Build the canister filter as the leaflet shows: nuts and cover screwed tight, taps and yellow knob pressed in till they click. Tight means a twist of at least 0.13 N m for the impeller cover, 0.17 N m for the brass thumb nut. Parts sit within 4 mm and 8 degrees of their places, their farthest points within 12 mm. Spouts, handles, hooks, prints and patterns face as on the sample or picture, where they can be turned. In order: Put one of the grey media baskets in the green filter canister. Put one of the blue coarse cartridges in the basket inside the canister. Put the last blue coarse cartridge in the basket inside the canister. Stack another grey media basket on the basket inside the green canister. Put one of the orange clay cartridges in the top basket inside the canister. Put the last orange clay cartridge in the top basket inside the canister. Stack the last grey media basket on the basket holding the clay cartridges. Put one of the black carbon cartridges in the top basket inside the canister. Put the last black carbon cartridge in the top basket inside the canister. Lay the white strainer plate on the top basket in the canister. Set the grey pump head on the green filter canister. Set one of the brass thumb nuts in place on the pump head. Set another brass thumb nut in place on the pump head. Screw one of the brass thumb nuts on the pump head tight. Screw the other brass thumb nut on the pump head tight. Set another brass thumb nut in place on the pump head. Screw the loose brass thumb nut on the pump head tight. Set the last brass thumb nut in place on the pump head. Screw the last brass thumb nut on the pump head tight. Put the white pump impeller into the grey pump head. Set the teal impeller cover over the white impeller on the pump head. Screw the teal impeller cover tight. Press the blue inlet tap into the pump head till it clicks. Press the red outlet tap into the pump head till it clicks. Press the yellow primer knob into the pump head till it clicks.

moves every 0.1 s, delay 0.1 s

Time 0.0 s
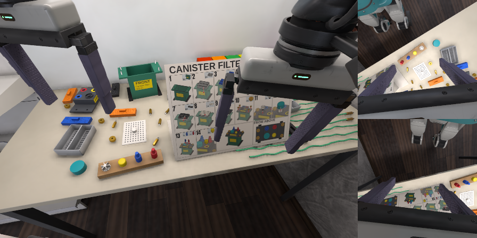C544 R538562296500600500402500520128e607508268 L449550311500600500402500519128e391483263 E512545

hold
R500497500 L500497500
R500491500e500491500 L500491500e500491500
R500484500e500483500 L500484500e500483500
R500483500e500482500 L500483500e500481501
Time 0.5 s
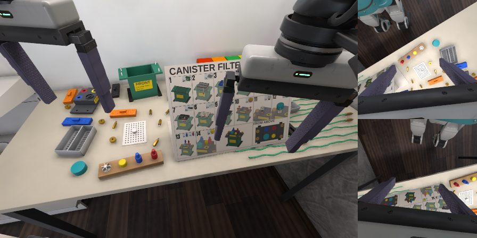C544 R538562296500600500402500520128e607507268 L449550311500600500402500519128e391483263 E512545

R500489500e500488500 L500489500e500487501
hold
R500500500
hold
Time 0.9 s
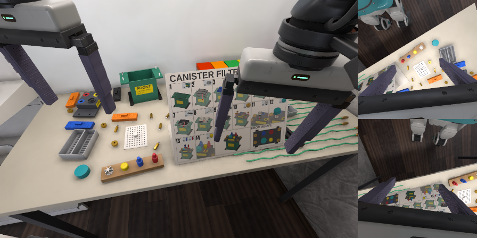C544 R538562296500600500402500520128e607508268 L449551311500600500402500519128e391483264 E512545

hold
hold
L490503497500497502500
L478507493500493504500
L464509489500489506500
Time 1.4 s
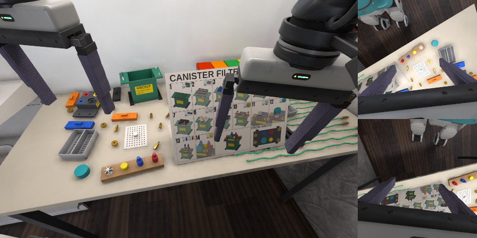C544 R538562296500600500402500520128e606508268 L446552310498600500401498516128e388485261 E512545

L454511485500486508500
L450511482501485509500
L449509481502486508500
L451508479503487506500
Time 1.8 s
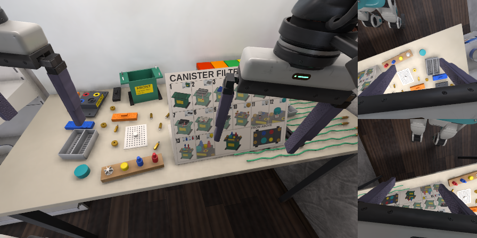C544 R538562296500600500402500520128e607508268 L426556303487599500401487495128e377495252 E512545

L455508479503489505500
L466507483502492503500e477555493
L477505489502495502500e486546500
L483504491501496502500e492523491
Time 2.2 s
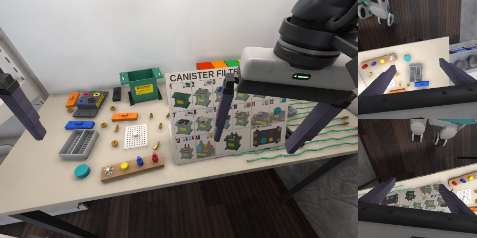C544 R538562296500600500402500520128e607508268 L410559295483599502403484481128e367518247 E512545

L484504491501497502500e497503480
L484504490502497501500
L483505490502497500500e503487463
L477510487504496499500e508483443
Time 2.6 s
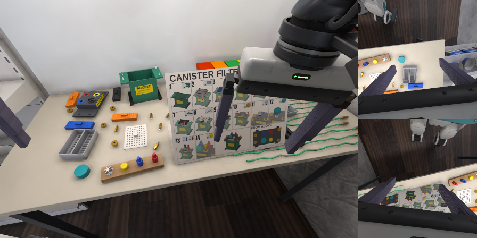C544 R538562296500600500402500520128e607508268 L403561291481598504405483475128e366516234 E512545

L470516483507496497500e514491426
L470524485510497493500
L475533493511500490500e516525437
L484538507511504489500e511530461
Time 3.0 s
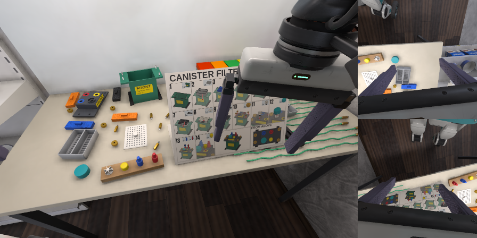C544 R538562296500600500402500520128e607508269 L391570285489598515405494469128e373519203 E512545

L494539521509507488500e502525486
L503537532506509489500
L509533539503510492500
L514528543499510494500
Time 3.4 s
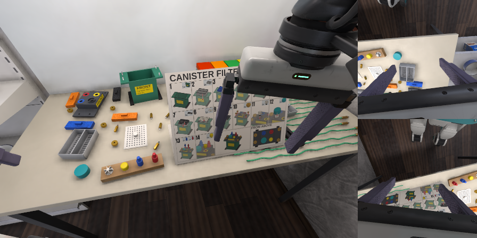C544 R538562296500600500402500520128e607508268 L389586296509596527403514481128e371526205 E512545

L517524544496510496500
L519519544494509500500
L520515544491509503500
L520510545490507506500
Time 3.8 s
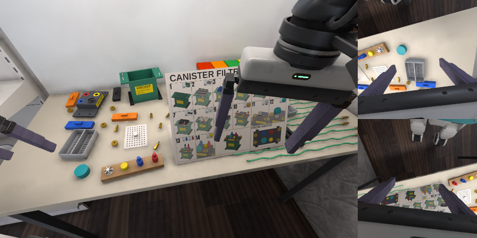C544 R538562296500600500402500520128e607508268 L397597317515598516401516496128e364530235 E512545

L520504544489506509500
L518499536491504511500
L514496526494502510500
L507496515497500506500
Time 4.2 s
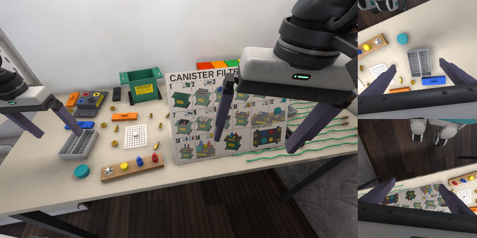C544 R538562296500600500402500520128e607508268 L404598332504600502400504501128e370538265 E512545

L502498506499500503500
hold
hold
L500502500500500499460
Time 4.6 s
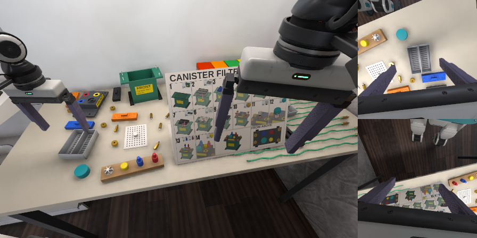C544 R538562296500600500402500520128e607508268 L405597335499600500400499501128e371538269 E512545

L499510502500500499460
L497519504500500500460
L495529507e501502503
L494535509
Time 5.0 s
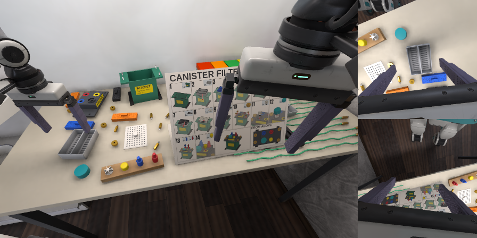C544 R538562296500600500402500520128e607508268 L404605337500600499400500501113e371539269 E512545

L495529508501500500460
L497520505501500500460
L499509502500500500460
L499502501500500500478
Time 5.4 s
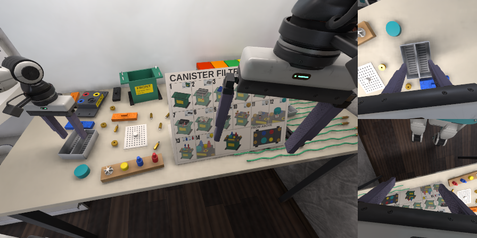C544 R538562296500600500402500520128e607508268 L402614339500600500400500501033e372541271 E512545

L500500500
hold
L500501500
L501508500
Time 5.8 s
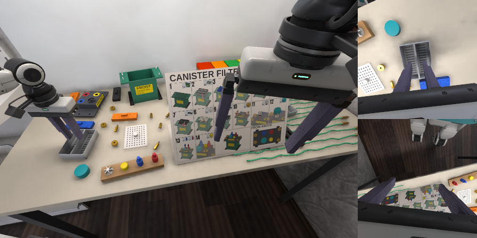C544 R538562296500600500402500520128e607508268 L402614339500600500400500501030e372541270 E512545

L502516499
L501518499
L500516500
L500514500
